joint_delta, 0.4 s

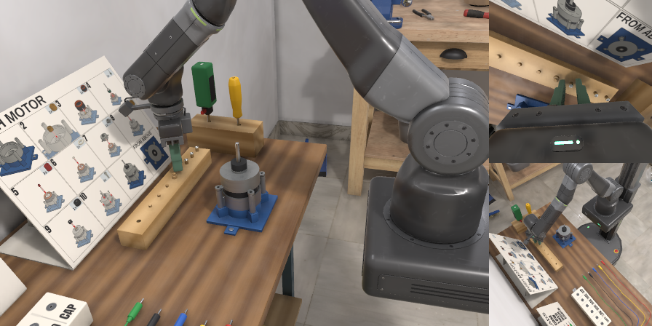R joints 5 51 80 0 49 150, 595 -109 62, 0 0 -100, 42 -91 0, 20. Torso joints 488. Camera 178 674 579, 27 -81 -52, -96 -27 -7

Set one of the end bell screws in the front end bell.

R501502498500499499480
